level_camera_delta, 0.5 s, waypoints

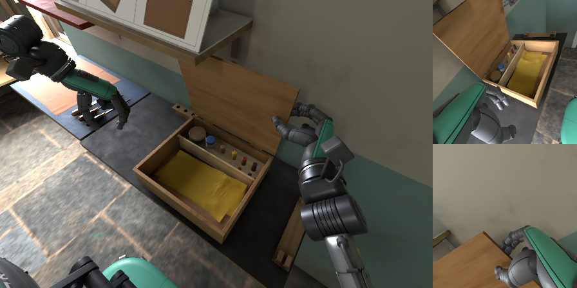R 153 295 314, -49 24 84, 84 -14 53, 28, tips 15 26 124, 24 68 125, 7 69 125, -10 41 66, -21 39 59. L -264 376 359, -7 97 -21, -94 -14 -31, 38, tips 15 -20 124, 24 -73 125, 6 -73 125, -10 -40 66, -21 -40 59. Base. Camera 566, 2 78 62, 100 -3 0

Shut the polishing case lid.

R463522451517491486499t500500500m500500500r500500500l500500500 L500500500t500500500i500500500m500500500r500500500l500500500 B500500500
